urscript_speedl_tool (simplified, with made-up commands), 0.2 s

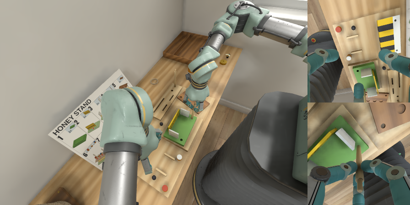R 138 565 381, 1 100 -1, 98 -2 -22, 10, tips 0 -11 146, 12 6 147, -12 7 146. L -69 438 135, 0 100 0, -96 0 27, 70, tips 0 43 147, 37 -21 147, -37 -21 147. Base. Camera 728, -8 80 59, 100 10 0

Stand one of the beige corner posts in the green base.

right: speedl(in_tool([0.001, 0.002, -0.103, 0.00, 0.00, 0.00]), a=5)
right: rq_move(227)
right: set_thumb([0.000, -0.018, 0.002])
right: set_index([0.013, 0.008, 0.002])
right: set_middle([-0.008, 0.006, 0.001])
left: speedl(in_tool([0.000, 0.000, 0.000, 0.00, 0.00, 0.00]), a=5)
left: rq_move(129)
left: set_thumb([0.000, 0.000, 0.000])
left: set_index([0.000, 0.000, 0.000])
left: set_middle([0.000, 0.000, 0.000])
set_base([0.000, 0.000, 0.00])
